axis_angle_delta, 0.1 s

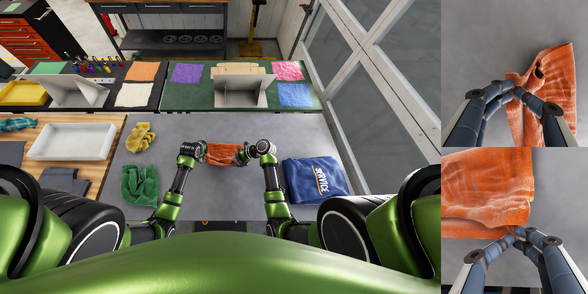R 432 -104 906, 1 16 -99, -12 -98 -15, 0, tips 0 -7 145, 12 7 146, -12 3 147. L 475 106 895, 0 0 -100, 90 -43 0, 0, tips 0 6 145, 12 -9 147, -12 -9 147. Base. Head 0 62. Camera 97 0 1747, 47 0 -88, 0 -100 0

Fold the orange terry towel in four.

right position: 1.4 -0.1 4.9; rotation: 0.99 0.11 -0.10 5.1; thumb: 0.0 2.5 -1.4; index: 0.0 -2.0 -1.0; middle: 0.0 -2.1 -1.2
left position: 0.9 0.0 4.3; rotation: 0.00 0.04 -1.00 1.5; thumb: 0.0 -2.5 -1.5; index: 0.0 2.0 -1.0; middle: 0.0 2.0 -1.0
base: 0.0 0.0 0.0
head: 0.2 0.0
